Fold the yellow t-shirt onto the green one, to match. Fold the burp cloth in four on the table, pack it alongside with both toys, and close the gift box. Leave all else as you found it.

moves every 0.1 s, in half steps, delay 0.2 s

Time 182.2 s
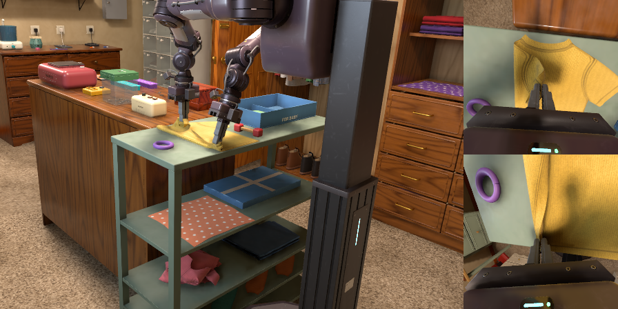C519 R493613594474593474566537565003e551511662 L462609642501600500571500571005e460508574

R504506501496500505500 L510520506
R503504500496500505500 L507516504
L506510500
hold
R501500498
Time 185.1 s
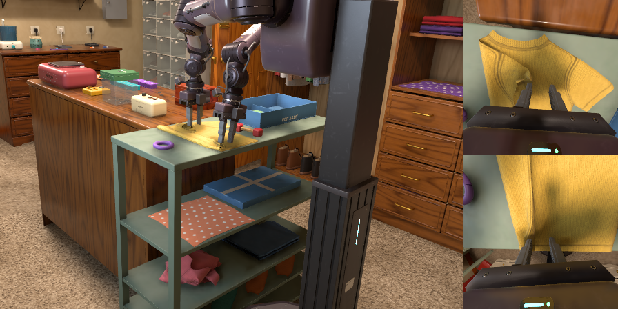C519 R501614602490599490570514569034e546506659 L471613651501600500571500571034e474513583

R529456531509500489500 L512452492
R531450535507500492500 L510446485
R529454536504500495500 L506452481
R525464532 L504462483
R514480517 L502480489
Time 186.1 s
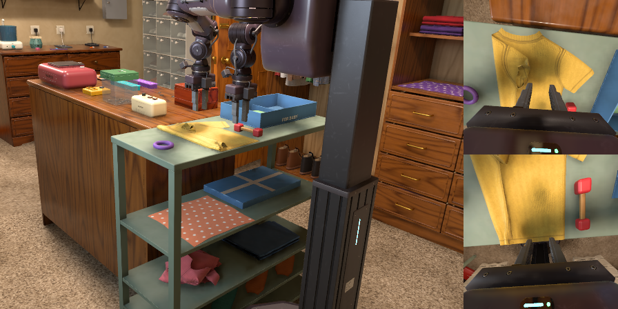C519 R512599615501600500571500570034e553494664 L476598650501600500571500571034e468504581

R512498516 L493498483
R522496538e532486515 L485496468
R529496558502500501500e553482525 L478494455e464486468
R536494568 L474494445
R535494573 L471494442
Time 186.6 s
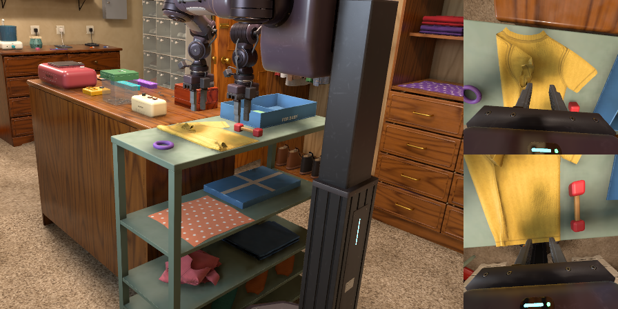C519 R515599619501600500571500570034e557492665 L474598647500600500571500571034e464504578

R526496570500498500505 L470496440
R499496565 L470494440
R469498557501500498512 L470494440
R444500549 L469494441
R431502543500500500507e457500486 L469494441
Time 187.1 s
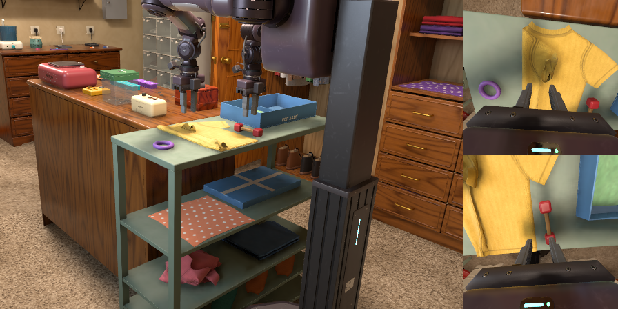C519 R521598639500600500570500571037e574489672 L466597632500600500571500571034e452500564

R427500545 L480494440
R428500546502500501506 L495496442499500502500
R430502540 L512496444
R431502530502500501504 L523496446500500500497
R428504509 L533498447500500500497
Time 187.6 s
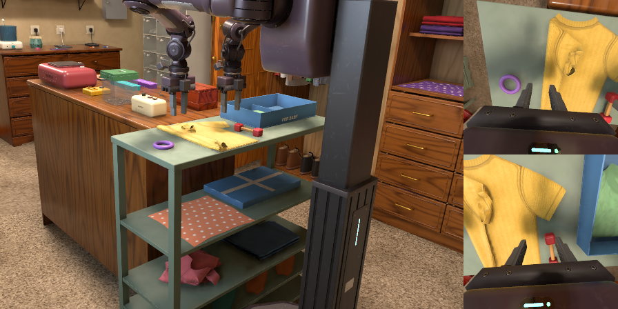C519 R502599653500600500571499571059e564490668 L459596616500600500571500571034e443499550

R425508488500500500503 L539500446
R426512472 L539500446
R425512464502500501503 L539498446e494496476
R425512461 L540498448
R429512462 L539498452
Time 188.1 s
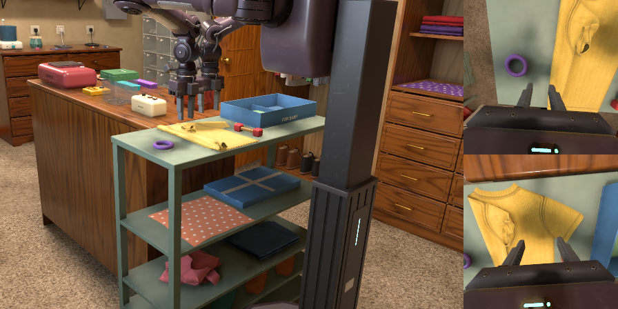C519 R482601654501600500570499571066e547495659 L468596602500600500571500571031e440499539

R446508471 L531500461
R465504483 L521500476
R487510494 L513500488
R500518500 L507498498
R504526501
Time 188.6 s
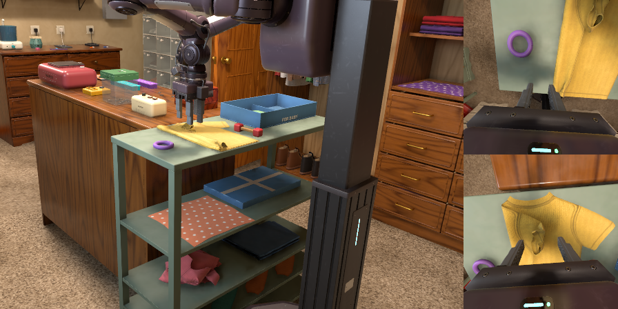C519 R464604645501600501570499571069e532501644 L476596590500600500571500571031e439499534

R506532500
R504534498
R503534497
R503524500
R504514501
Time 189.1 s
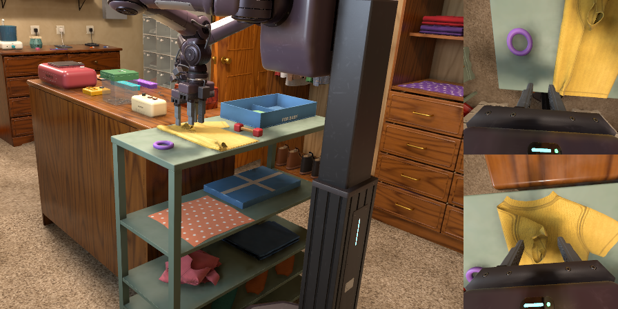C519 R464612645500600501570499571069e530507642 L476595590500600500571500571031e439499534

R506506500
hold
hold
hold
hold
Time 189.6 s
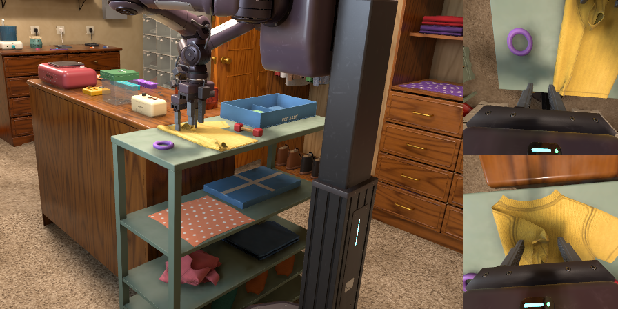C519 R464616645500600501570499571069e530510640 L476595590500600500571500571031e439499534

hold
R507498501e498510499 L504500501
Re503512500
R507498501 L504498501
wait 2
R507498504
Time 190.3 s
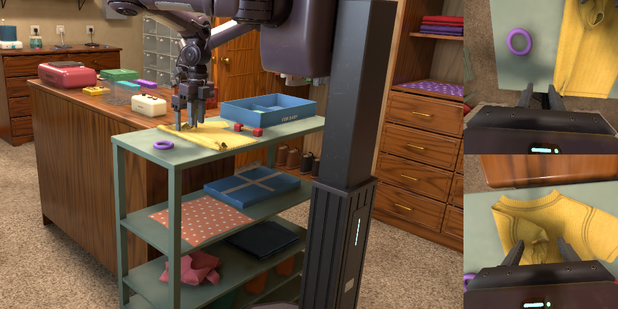C519 R464616645500600501570499571069e530511641 L476596590500600500571500571031e439499534

R513498509
R518498513
R519498514
R521498516
R521498516
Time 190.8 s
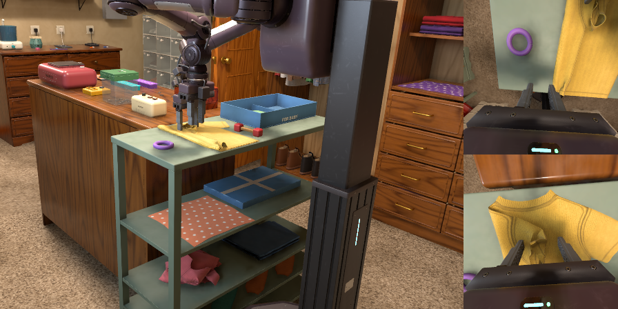C519 R466616647500600501570499571069e532510643 L476596590500600500571500571031e439499534

R522498517
R521498516
R522498517
R521498518
R521498518
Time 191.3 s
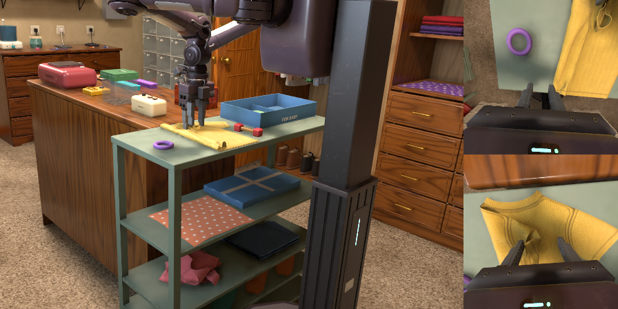C519 R470616652500600501571499571069e536509648 L476596590500600500571500571031e439499534

R521496516
R522496517
R523496520
R523496520
R523496520
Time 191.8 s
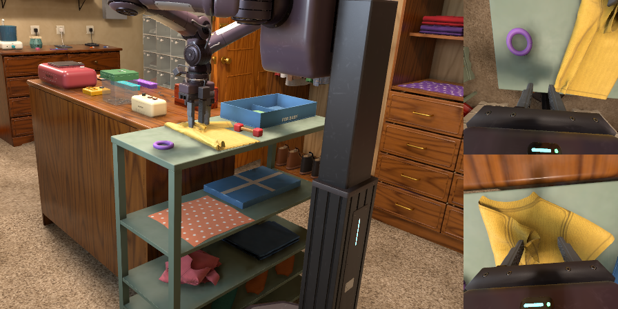C519 R475616657500600501570499571069e540507653 L476596590500600500571500571031e439499534

R524492518
R525484520
R527470524
R530456526
R532448528
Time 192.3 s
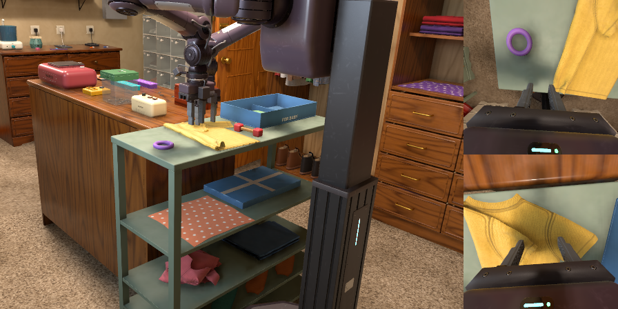C519 R481614662500600501571499571069e545505658 L476596590500600500571500571031e439499534

R533452526
R521472516
R507490504
hold
hold
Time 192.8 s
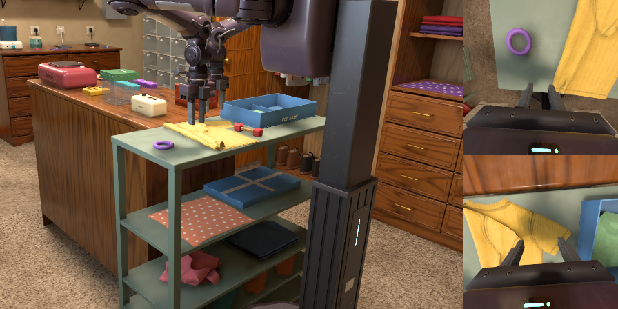C519 R488603669500600501571499571069e554497664 L477596590500600500571500571031e439499534

hold
hold
hold
R501500498
hold
hold
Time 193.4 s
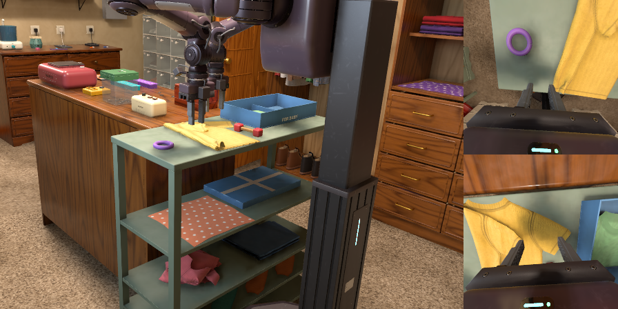C519 R488603669500600501570499571069e554497664 L477596590500600500571500571031e439499534

hold
R509500502500502500496 L518500510500502500500
R516500509500504500487 L534502522500502500497
R522502514500504500500e506498502 L550504533500504500500
R525504517500504500477 L561506543502506501500
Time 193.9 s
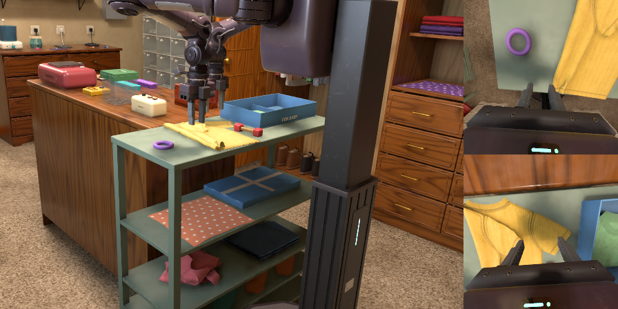C519 R488603669500600501571499571069e554497664 L478596591500600500571500570031e439500535

R527504518500504500500 L564506545
R530504518500504500479 L565506544500504500500e534498580
R527502515500504500500 L565506544500506500500e538496575
R524504515500506500491 L564506542500506500500e542504571
R521508513500506500500 L564508542501504498500
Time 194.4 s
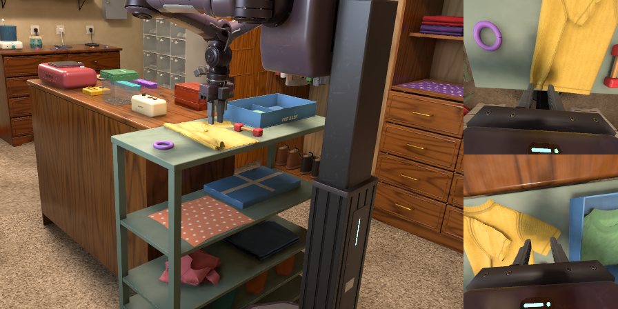C519 R495605674500600501574499568037e559497667 L493598602500600500574500567028e446501554

R519512509500504500500 L562512541501504498497
R515514507 L562516538500502500497
R512518505500502500500 L561522537
R507520504 L559528536503500500497
R506522502500500500497 L555532532
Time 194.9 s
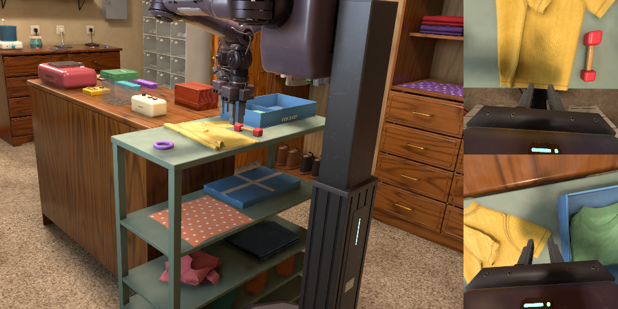C519 R500607678500600500576499565028e563498669 L511601614500600499577500564028e458505572

R504526498502500501497 L541542523
R501526496 L525550514500500500500
R498520496 L512546505
R500512497500500500497 L503532500
R500506497 L498516496
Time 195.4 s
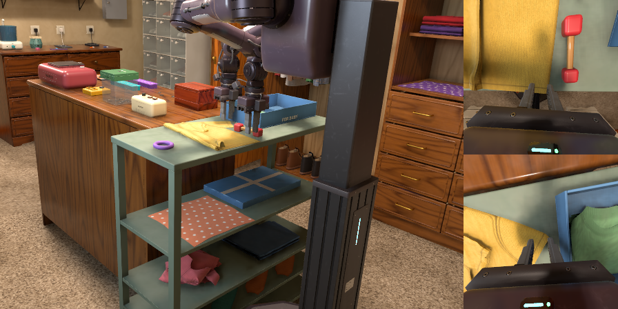C519 R501615679500600501577500564028e563503669 L524612623500600500577500564025e471513582

hold
hold
hold
hold
hold
hold
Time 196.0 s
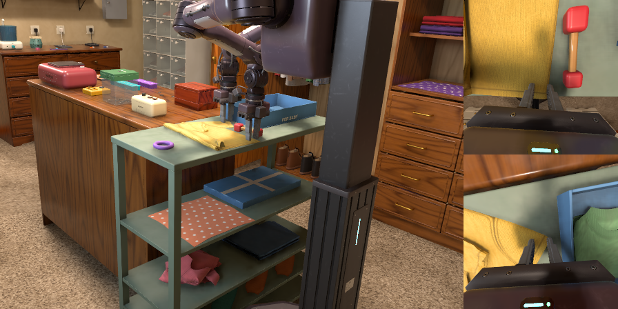C519 R501617679500600500577500564025e562504669 L524617623500600500577500564025e472515582

hold
R498496496 L498498496
L497498495
hold
R501498496
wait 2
R500502497 L501502498
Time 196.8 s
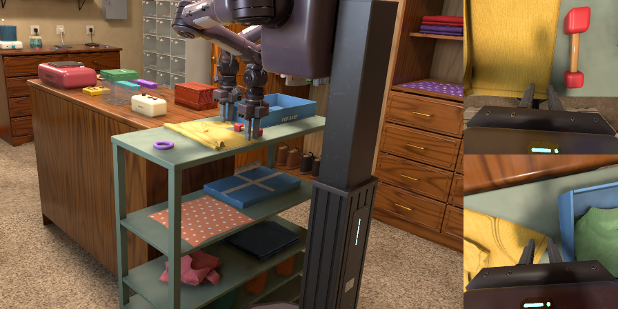C519 R501616679500600500577500564025e562504668 L524616623500600500577500564025e472515582

R500504497 L500504497
R501504496 L501504496
R500502497 L500504497
R500502497 L500504497
R503504497
hold
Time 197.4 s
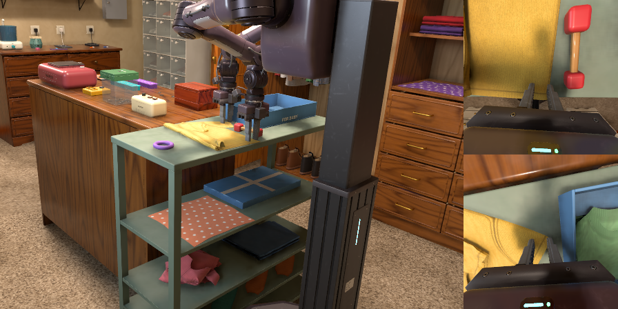C519 R501617679500600500577500564025e562505668 L524617623500600500577500564025e472516582

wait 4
L500504497
hold
hold
R500502497501500498494 L498504496500500500494
R498504496 L497502495
R497504492500500500490 L495502493500500500490
R495502490 L494504492
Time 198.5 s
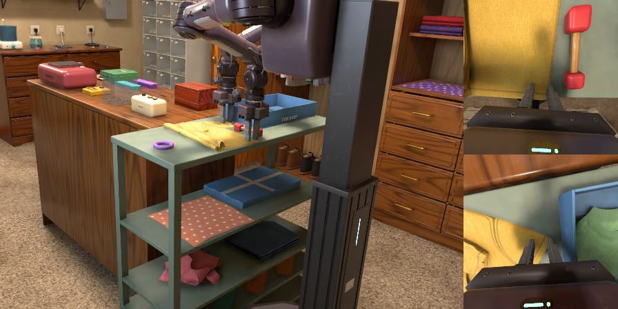C519 R501617679500600501577500564025e561505668 L524617623500600500577500564025e472516582

R497504492500500500494 L494502492501500498494
R497504492 L494502492
R497504492500500500497 L495504493500500500497
R495504490 L494504492
hold
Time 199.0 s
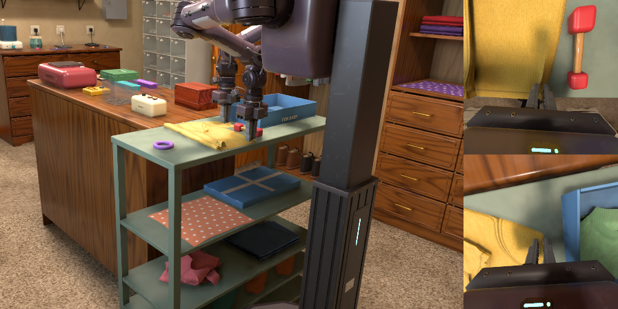C519 R500617678500600501577500564008e560505668 L523617622500600500577500564009e471516581

R498504493 L495504493
hold
L497502495
hold
hold
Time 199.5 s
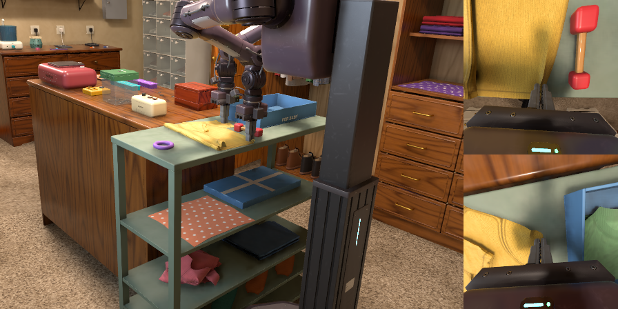C519 R499617677500600501577500564002e560505667 L522617621500600500577500564004e470515581

L497504497
hold
hold
L498502496
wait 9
L497504497
hold
L498502496
hold
hold
hold
hold
hold
hold
L497504497
hold
hold
hold
L498502496
hold
L497504497
hold
hold
hold
hold
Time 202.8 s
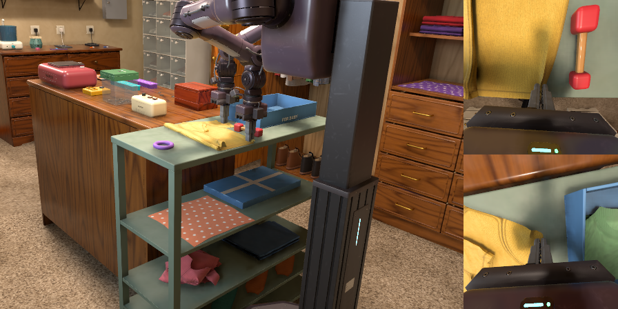C519 R499617677500600501577500564002e560505667 L522617621500600500577500564004e470515581

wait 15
R498492493498498499500 L497496495501500498500
R495480490 L495490496504500495500
R489472488 L495488496505500494500
R489468485500500500495 L498488493505500494500
R488466484 L498488493505500494500
R486464483 L495488493505500494500
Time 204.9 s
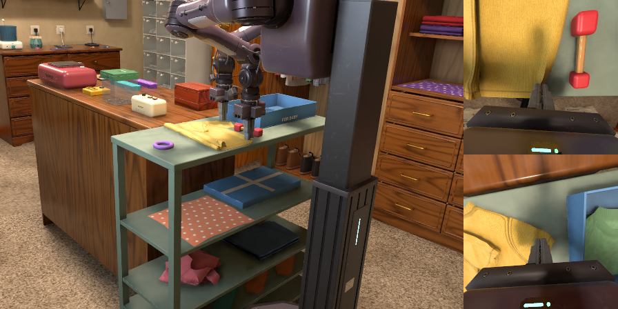C519 R497613676500600500576500565001e559503667 L521616621503600502577496564004e467515578

R480464480 L495488493507500492500
R480468480 L495488493507500492500
R486480485 L497492495504500495500
L498498496
hold
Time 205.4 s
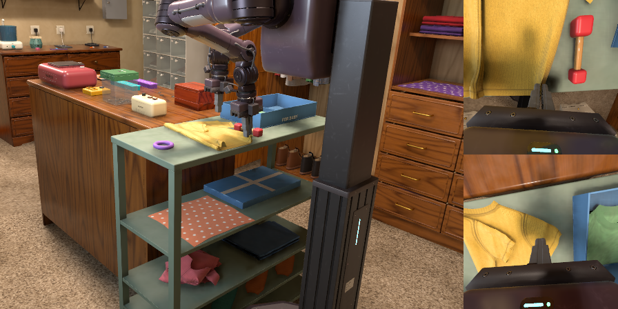C519 R492604672500600500576500565000e557499666 L520613619509599508576488564004e461514573

hold
hold
hold
hold
R503500497
hold
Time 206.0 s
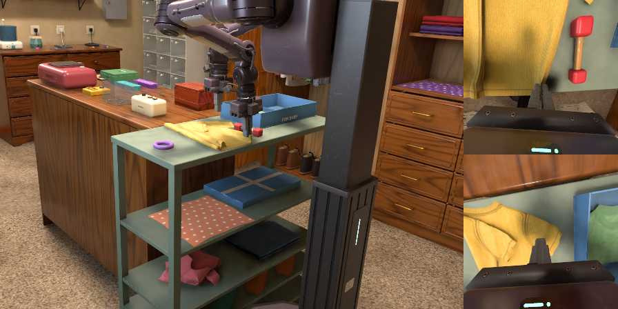C519 R492604671500600500576500565000e557499666 L520613619510599508576488564004e460514573

hold
hold
R507502501500500500510
R512508505500500500529
R516516506
